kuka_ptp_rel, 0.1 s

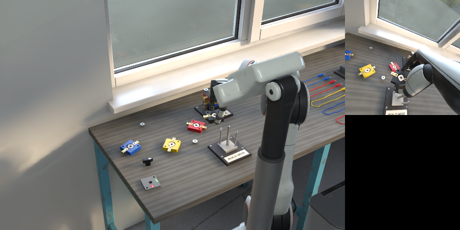R joints 29 -2 118 21 35 -37, 574 -179 153, 7 17 -98, 95 -32 1, 33, tips 22 29 176, 21 103 178, 9 64 89, -14 60 79, -31 59 72. Torso joints 348. Base. Camera -514 641 1128, 70 -41 -59, -50 -86 0

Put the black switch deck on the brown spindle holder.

PTP_REL {A1 2.44, A2 0.29, A3 -0.28, A4 2.36, A5 3.70, A6 -8.62}
GRIP(17.9)
